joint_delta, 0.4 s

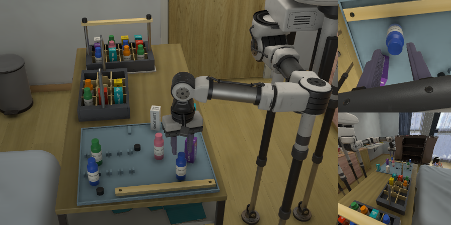R joints -97 93 84 108 -95 -95 70, 590 323 124, 0 0 -100, 99 14 0, 37. Torso joints 633. Base. Camera 747 1297 959, -10 -81 -58, -99 12 0

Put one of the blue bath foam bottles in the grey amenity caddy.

R498483528505524521499500 T503 B500500500
